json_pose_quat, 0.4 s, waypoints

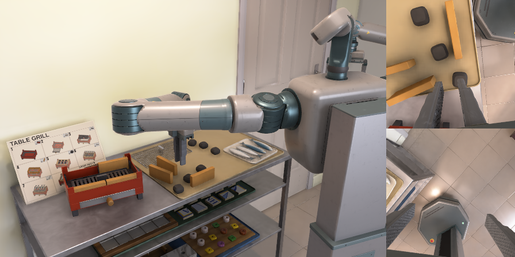R 394 -330 370, 0 -1 -100, -64 -77 0, 128. L 407 430 135, 0 1 -100, -95 -30 -1, 26. Base. Camera -904 812 873, 87 -29 -40, -32 -95 -1
{"right": {"position": [0.394, -0.330, 0.370], "rotation": [0.003, 0.940, -0.341, 0.001], "gripper": 0.128}, "left": {"position": [0.407, 0.430, 0.135], "rotation": [0.005, -0.806, 0.591, 0.003], "gripper": 0.026}, "base": [0.000, 0.000, 0.000]}

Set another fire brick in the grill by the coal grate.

{"right": {"position": [0.394, -0.331, 0.369], "rotation": [0.002, 0.940, -0.341, 0.000]}, "left": {"position": [0.416, 0.328, 0.096], "rotation": [0.000, -0.818, 0.575, 0.001]}}
